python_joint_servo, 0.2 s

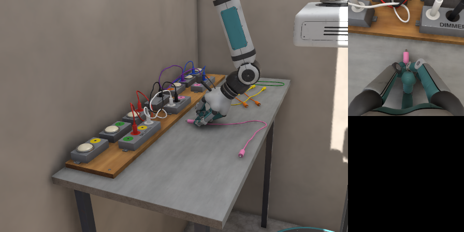R joints -15 67 131 7 -62 147, 474 88 12, 68 8 -72, -51 -65 -56, 19, tips 0 21 113, -5 5 130, 6 6 143, 15 -17 86, -8 -4 144. Torso joints 884. Base. Camera 78 1074 473, 41 -83 -38, -91 -42 -5
arm.servo_j([-0.269, 1.176, 2.287, 0.117, -1.081, 2.571])
arm.gripper.move(0.019)
arm.move_thumb(0.000, 0.021, 0.113)
arm.move_index(-0.005, 0.005, 0.130)
arm.move_middle(0.006, 0.006, 0.143)
arm.move_ring(0.015, -0.017, 0.086)
arm.move_little(-0.008, -0.004, 0.144)
torso.move(0.884)
base.move(0.000, 0.000, 0.000)

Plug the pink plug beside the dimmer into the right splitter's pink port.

arm.gripper.move(0.017)
arm.move_thumb(0.000, 0.027, 0.105)
arm.move_index(-0.014, 0.004, 0.120)
arm.move_middle(-0.002, 0.000, 0.137)
arm.move_ring(0.012, -0.017, 0.093)
arm.move_little(0.001, 0.003, 0.137)
